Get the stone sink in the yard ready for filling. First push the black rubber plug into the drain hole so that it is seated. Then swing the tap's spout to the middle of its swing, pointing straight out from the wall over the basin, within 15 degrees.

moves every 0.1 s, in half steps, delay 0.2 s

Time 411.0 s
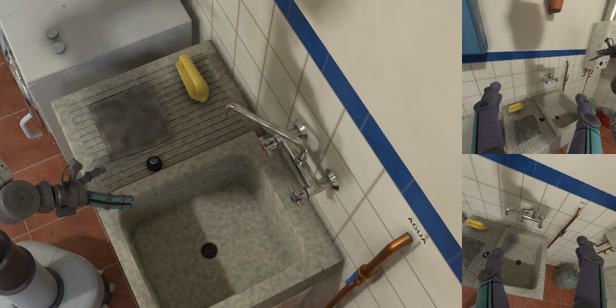C565 R463736347579550537557464427083t500450596i508549597m492549597e393695368 L359732433600507500500506400083t500550596i508451597m492451597e266736412

hold
Rt500504500i500496500m500496500
R500504502t500507500i500493500m500493500e507502507
Rt500510500i500490500m500490500e509502511
Rt500511500i500490500m500490500
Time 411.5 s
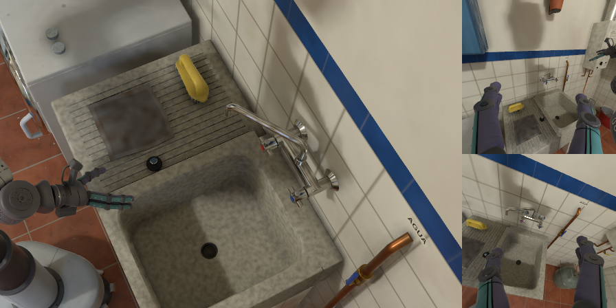C565 R463736347579550537557464427083t500452596i508547597m492547597e394695369 L359732433600507500500506400083t500550596i508451597m492451597e266736412

Rt500509500i500489500m500489500
Rt500507500i500489500m500489500
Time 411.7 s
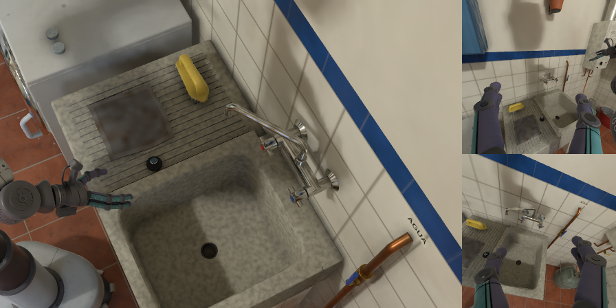C565 R463737347579550537557464427070t500459596i508540597m492540597e394695369 L359732433600507500500506400083t500550596i508451597m492451597e266736412

Rt500505500i500489500m500489500
R500500500t500505500i500491500m500491500
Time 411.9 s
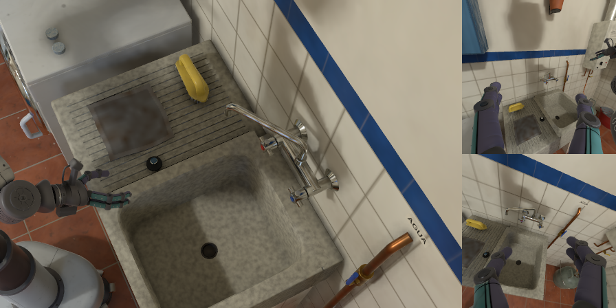C565 R463737347579550537557464427059t500464596i508534597m492534597e394695369 L359732433600507500500506400083t500550596i508451597m492451597e266736412

R500502500t500506500i500496500m500496500
R500508500t500507500i500497500m500497500e500508500 L500506500e500506500
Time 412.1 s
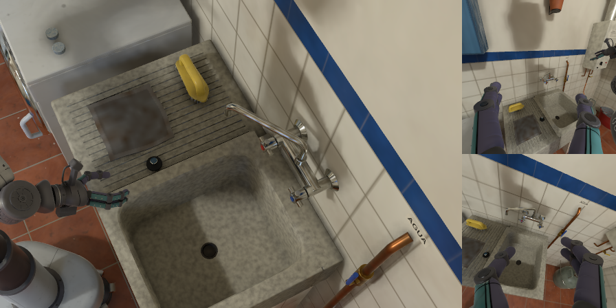C565 R463737347579550537557464427049t500467597i508528597m492528597e394695369 L359732433600507500500506400083t500550596i508451597m492451597e266736412

R500516500t500501499i500496499m500496499e500516500 L500516500e500516500
R500524500t500514497i500485496m500485496e500526500 L500524498e500526500
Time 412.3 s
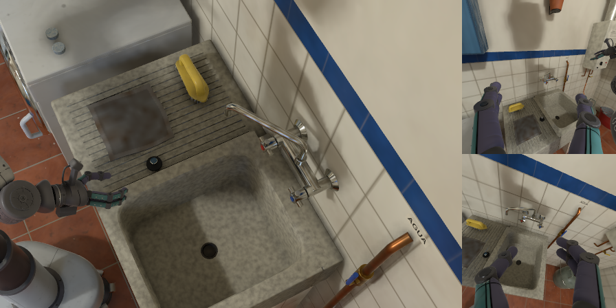C565 R463737347579550537557463427043t500470597i508525597m492525597e394696369 L359732433600507500500506400083t500550596i508451597m492451597e266736412

R500530500t500499500i500499500m500499500e500534500 L500530500e500532500
R500538500t500501500e500540500 L500540500e500540500
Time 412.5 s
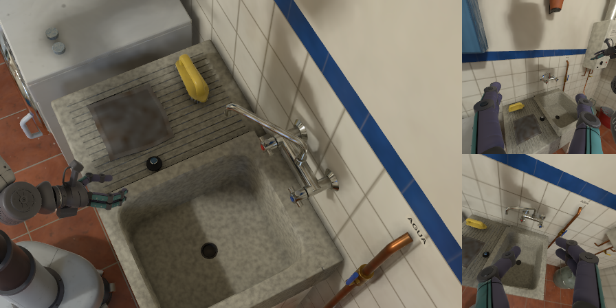C565 R463739347579550537557463427039t500473596i508523597m492523597e394698369 L359735433600507500500506400083t500550596i508451597m492451597e266739412

R500546500t500499501i500505502m500505502e502540498 L500546500e500544502
R500552500t500501500i500503500m500503500e504538496 L500550500e500546502
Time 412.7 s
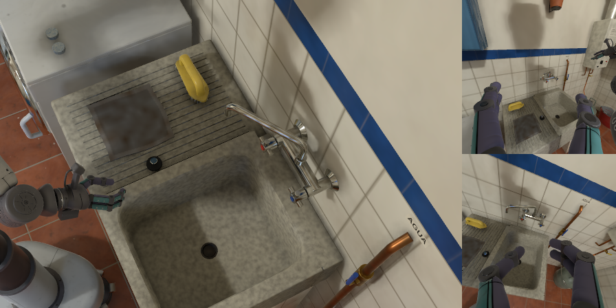C565 R463743347579550537557464427030t500477596i508518596m492518596e394702369 L359739433600507500500506400083t500550596i508451597m492451597e266743412

R500546498i500502500m500502500e502538498 L502546500e500542500
R500540498e500542500 L502540498e500540500
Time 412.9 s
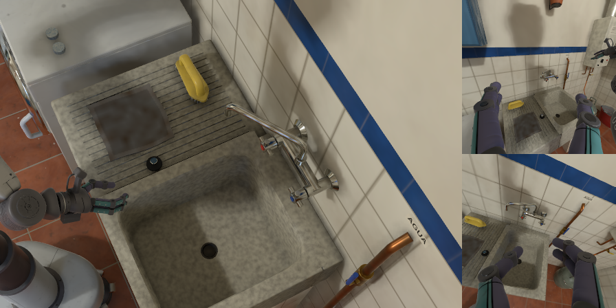C565 R463749347579550537557464427034t500476596i508522597m492522597e395707369 L359744433600507500500506400083t500550596i508451597m492451597e265748412

R500542500e500542500 L500542498e500542500
R500540500e500542500 L500540500e500542500
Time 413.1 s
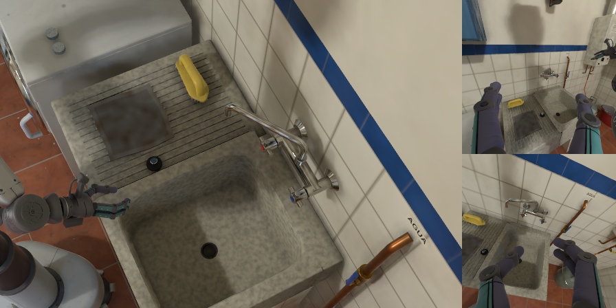C565 R463753347579550537557464427035t500477596i508523597m492523597e395711369 L359749433600507500500506400083t500550596i508451597m492451597e265753412

R500540500e500542500 L500540500e500540500
R500542500e500542500 L500542500e500542500
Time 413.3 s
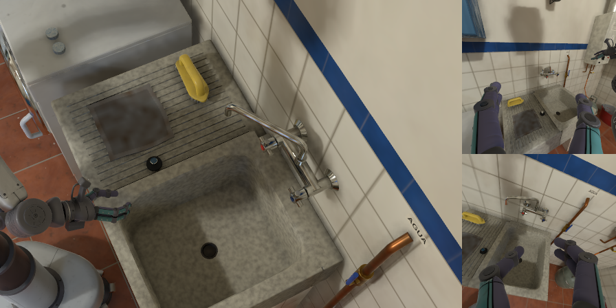C565 R463758347579550537557464427035t500477596i508523597m492523597e395716369 L359754433600507500500506400083t500550596i508451597m492451597e265757412

R500540500e500542500 L500540500e500542500
R500540500e500542500 L500540500e500542500
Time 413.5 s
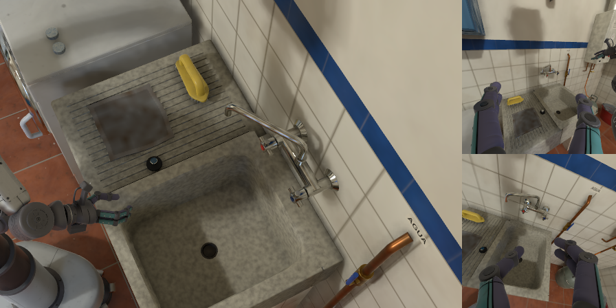C565 R463763347579550537557464427035t500477596i508523597m492523597e395720369 L359758433600507500500506400083t500550596i508451597m492451597e265762412

R500540500e500542500 L500540500e500540500
R500542500e502542500 L500542500e500542500
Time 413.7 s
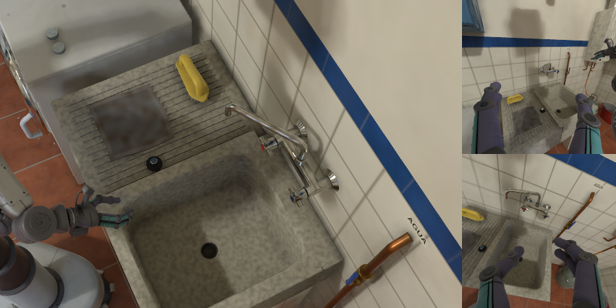C565 R463767347579550537557464427035t500477596i508523597m492523597e395725369 L359762433600507500500506400083t500550596i508451597m492451597e265766412

R500540500e500542500 L500542500e500542500
R500540500e500542500 L500540500e500540500
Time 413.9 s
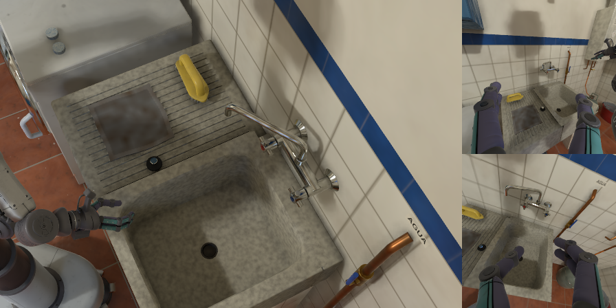C565 R463772347579550537557464427035t500477596i508523597m492523597e395729369 L359767433600507500500506400083t500550596i508451597m492451597e265771412

R500540500e500540500 L500540498e500540500
R500540500e500540500 L500538498e500540500
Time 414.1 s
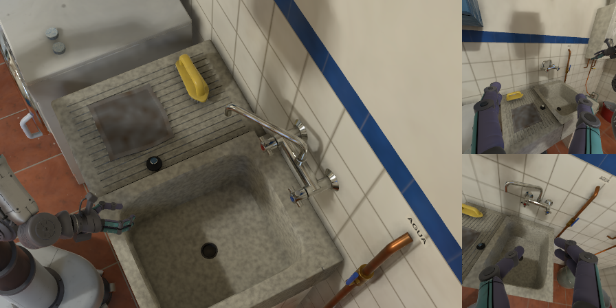C565 R463776347579550537557464427035t500477596i508523597m492523597e395734369 L359772433600507500500506400083t500550596i508451597m492451597e265775412

R500540498e500540500 L500540500e500540500
R500538498e500542500 L500538500e500540500
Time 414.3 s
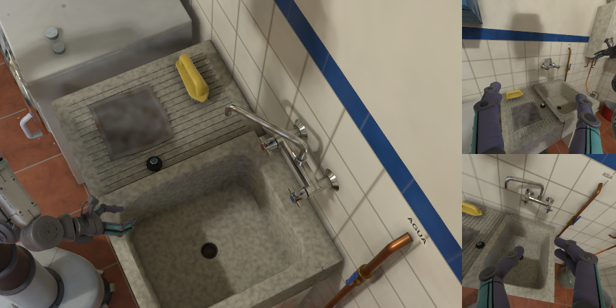C565 R463780347579550537557463427035t500477596i508523597m492523597e395738369 L359776433600507500500506400083t500550596i508451597m492451597e265780412

R500542500e500542500 L500542500e500542500
R500542500e500542500 L500542500e500542500
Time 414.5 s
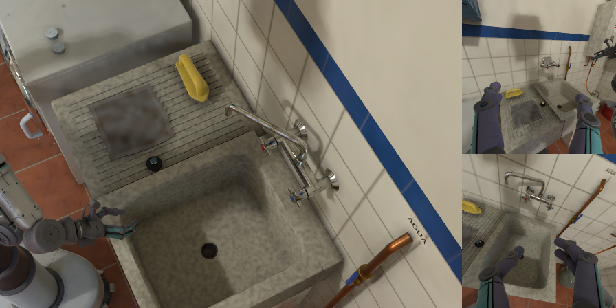C565 R463785347579550537557464427035t500477596i508523597m492523597e395743369 L359780433600507500500506400083t500550596i508451597m492451597e265784412

R500542500e500542500 L500542500e500542500
R502542500e500542500 L500540500e500540500
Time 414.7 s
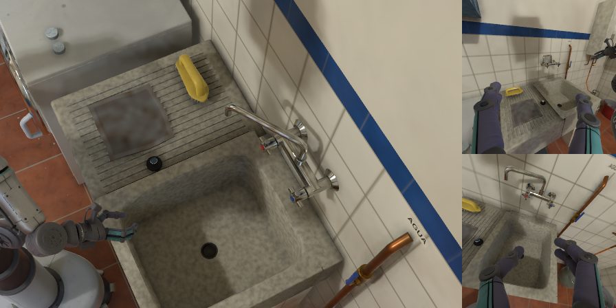C565 R463790347579550537557464427035t500477596i508523597m492523597e395747369 L359785433600507500500506400083t500550596i508451597m492451597e265789412

R502542500e500542500 L500542500e500542500
R500540500e500542500 L500540500e500542500
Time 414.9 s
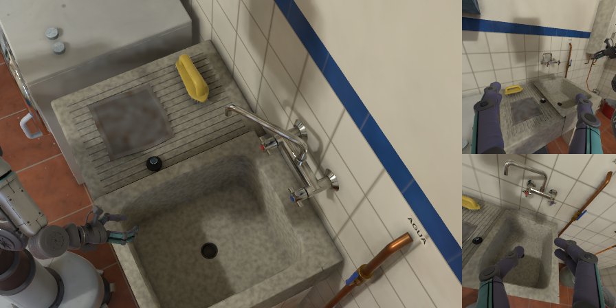C565 R463794347579550537557464427035t500477596i508523597m492523597e395752369 L359789433600507500500506400083t500550596i508451597m492451597e265793412

R500540500e498542500 L500540500e500540500
R500536500e498544502 L500536500e500540500
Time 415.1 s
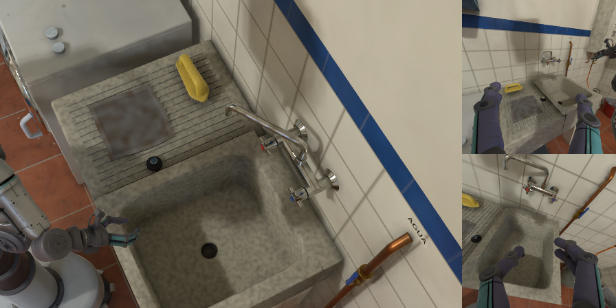C565 R463799347579550537557464427035t500477596i508523597m492523597e395756369 L359794433600507500500506400083t500550596i508451597m492451597e265798412

R500530500e496544504 L500530500e502536500
R500522500e496534504 L500522500e502526500
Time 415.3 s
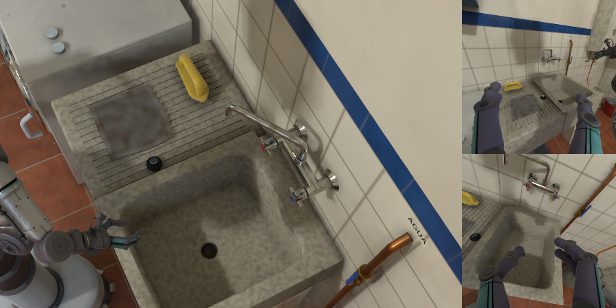C565 R463803347579550537557464427035t500477596i508523597m492523597e395761369 L359798433600507500500506400083t500550596i508451597m492451597e265802412

R500512500e498518502 L500512500e500514500
R500504498
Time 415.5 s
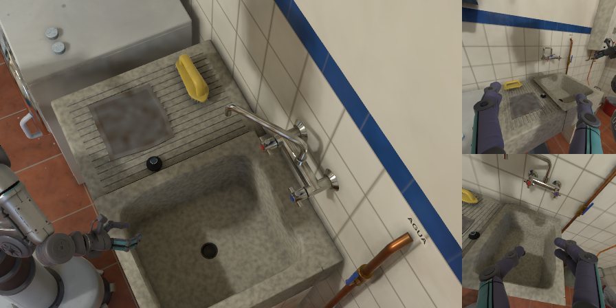C565 R463806347579550537558464427035t500477596i508523597m492523597e394765369 L359801433600507500500506400083t500550596i508451597m492451597e266805412

hold
hold
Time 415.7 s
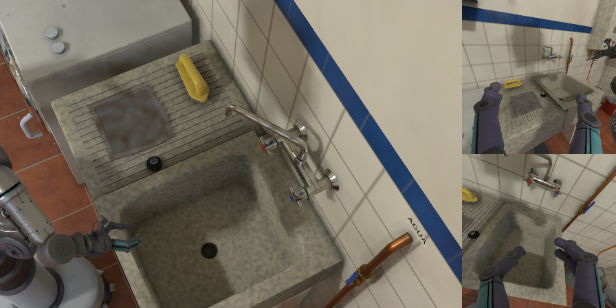C565 R463807347579550537557464427035t500477596i508523597m492523597e394766370 L359802433600507500500506400083t500550596i508451597m492451597e266806412

hold
hold
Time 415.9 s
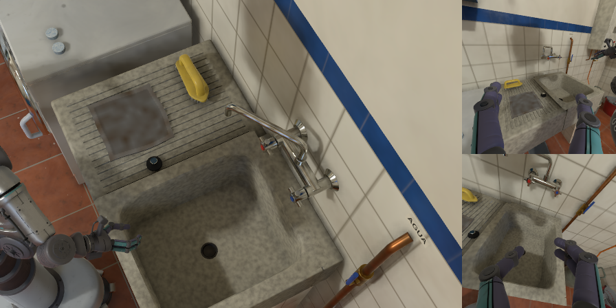C565 R463807347579550537557464427035t500477596i508523597m492523597e394765369 L359802433600507500500506400083t500550596i508451597m492451597e266806412

R502502504498500500500
R509504509496500502500
R520508516492498505500
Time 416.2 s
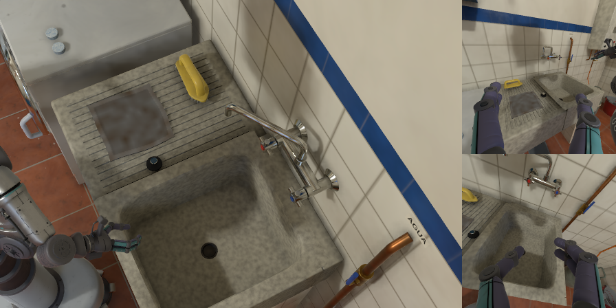C565 R463807348579550537557463427035t500477596i508523597m492523597e394766370 L359802433600507500500506400083t500550596i508451597m492451597e266806412

R529512523487496507500e515504512
R534516535485496508500e516506516
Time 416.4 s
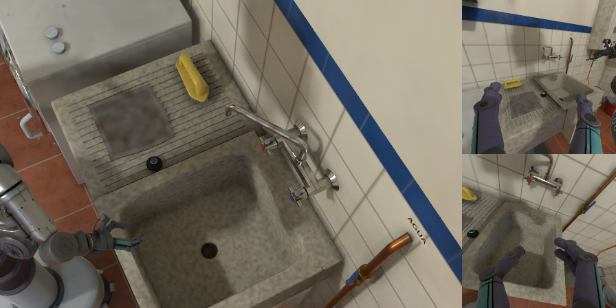C565 R465808349577552536559462428035t500477596i508523597m492523597e396766371 L359802433600507500500506400083t500550596i508451597m492451597e266806412

R539522544483496508500e521508524
R544532556479494510500e528512531
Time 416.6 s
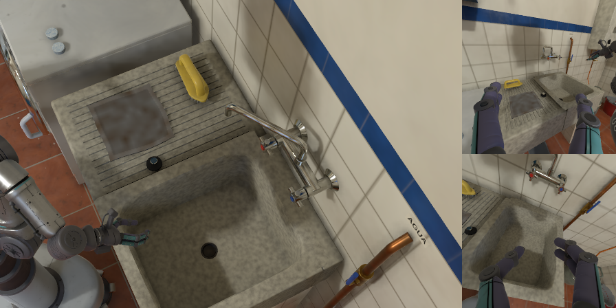C565 R469810353575556534561460431035t500477596i508523597m492523597e397767373 L359802433600507500500506400083t500550596i508451597m492451597e266806412

R548542569479492510500e530516535
R545554582481492512500e530520537
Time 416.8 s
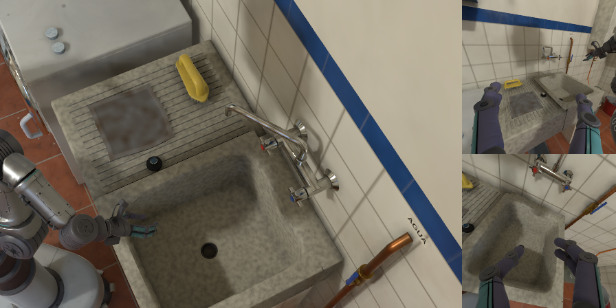C565 R474813358572562531564457436035t500477596i508523597m492523597e400768376 L359802433600507500500506400083t500550596i508451597m492451597e266806412

R538568590481492514500e532524539
R529580599483492514500e532528539
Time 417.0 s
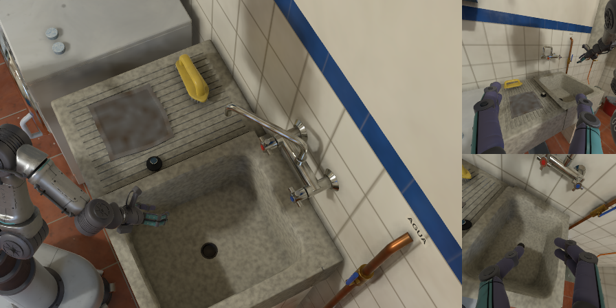C565 R479819367569567528568456441035t500477596i508523597m492523597e404770380 L359802433600507500500506400083t500550596i508451597m492451597e266806412

R519592605489496513500e532532539
R512600607494504515500e534534537
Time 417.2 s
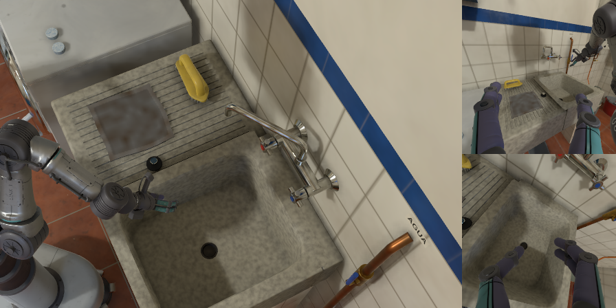C565 R482827378564572525572456446035t500477596i508523597m492523597e407773385 L359802433600507500500506400083t500550596i508451597m492451597e266806412

R505600604502514514500e536534532
R499596601509530509500e535534526
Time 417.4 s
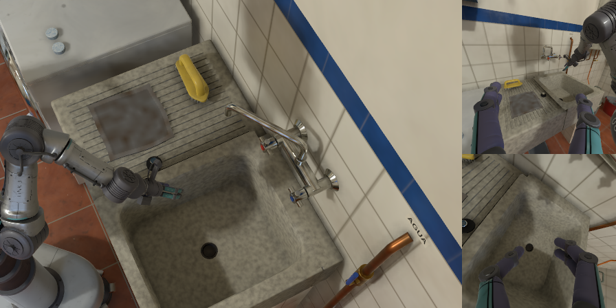C565 R483838389560576523573458447035t500477596i508523597m492523597e411777389 L359802433600507500500506400083t500550596i508451597m492451597e266806412

R492586593519546506500e532532521
R485570584525560505500
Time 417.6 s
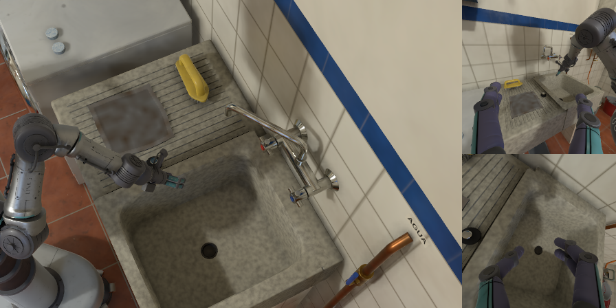C565 R484849400560578519569462438035t500477596i508523597m492523597e415780392 L359802433600507500500506400083t500550596i508451597m492451597e266806412

R476556573527568507500 L500500498
R466546560527570509500e527524509
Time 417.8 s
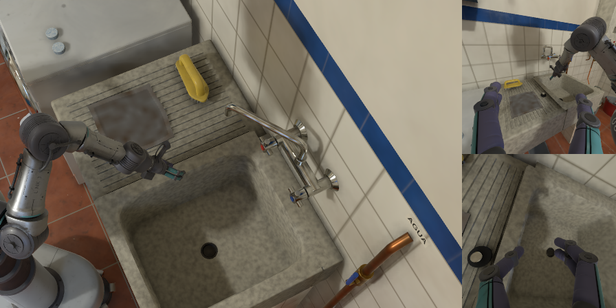C565 R482857409561578512554470421035t500477596i508523597m492523597e418784393 L359802433600507500500506400083t500550596i508451597m492451597e266806412

R457538549525568509500e527520505 L500500500
R452528539523566510500e523518504
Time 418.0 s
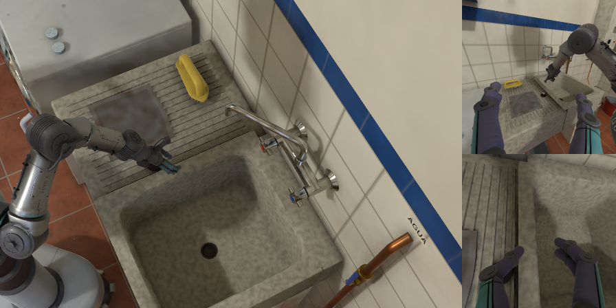C565 R479862416561579504532480407035t500477596i508523597m492523597e421786395 L359802433600507500500506400083t500550596i508451597m492451597e266806412

R449522530517562512500e519518504
R448514522514556515500e516514502
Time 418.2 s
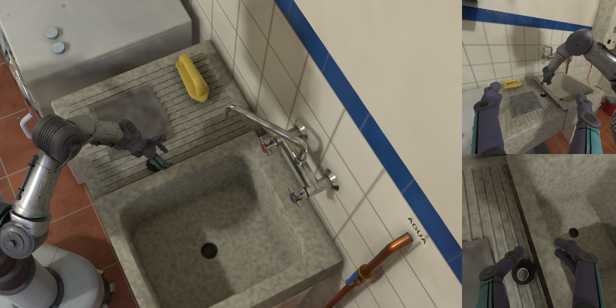C565 R473865421558581497509490401035t500477596i508523597m492523597e424789395 L359802433600507500500506400083t500550596i508451597m492451597e266806412

R454508517509548513500e514512500
R461504512505538510500e512510501
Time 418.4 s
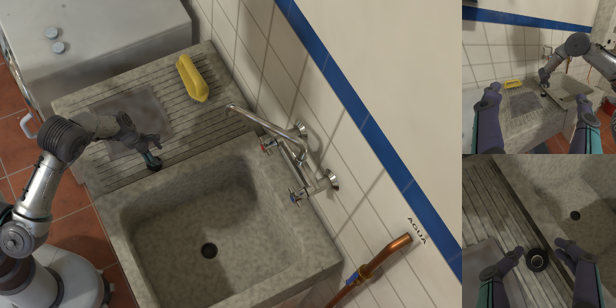C565 R468867423552585489488495401035t500477596i508523597m492523597e426790395 L359802433600507500500506400083t500550596i508451597m492451597e266806412

R471502507503528508500e510508499
R480500504503518506500
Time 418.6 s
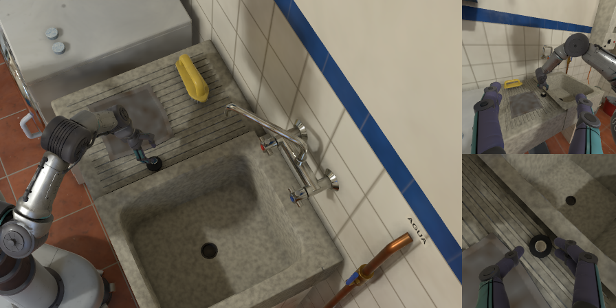C565 R463868424547587484473496404035t500477596i508523597m492523597e427791395 L359802433600507500500506400083t500550596i508451597m492451597e266806412

hold
R498500500
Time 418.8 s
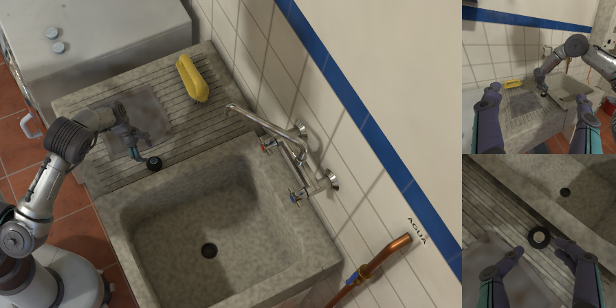C565 R461868425543588481466496406035t500477596i508523597m492523597e428792395 L359802433600507500500506400083t500550596i508451597m492451597e266806412

R500500500500500500500
hold
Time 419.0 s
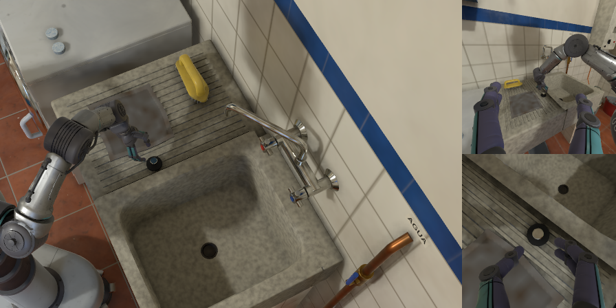C565 R460868425543588481465497406035t500477596i508523597m492523597e427792395 L359802433600507500500506400083t500550596i508451597m492451597e266806412

hold
R508514497
R513528495
R517534492
